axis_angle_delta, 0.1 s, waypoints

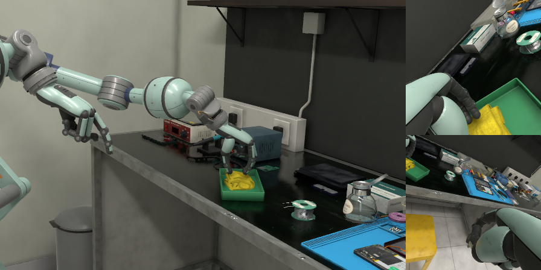R 489 -187 192, 1 0 -100, 100 9 1, 0, tips 33 78 94, 29 109 121, 5 40 64, -10 38 59. L 767 228 54, 4 1 -100, -97 -25 -4, 27, tips 13 -21 124, 21 -63 125, 4 -63 125, -10 -40 65. Camera 911 -1066 460, -18 95 -23, 98 20 4

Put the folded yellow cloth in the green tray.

right position: 0.0 0.0 0.0; thumb: 0.0 0.0 0.0; index: 0.0 0.0 0.0; middle: 0.0 0.0 0.0; ring: 0.0 0.0 0.0
left position: -0.9 1.0 2.8; rotation: -0.44 0.81 -0.39 0.1; thumb: 0.0 0.0 0.0; index: 0.0 0.0 0.0; middle: 0.0 0.0 0.0; ring: 0.0 0.0 0.0
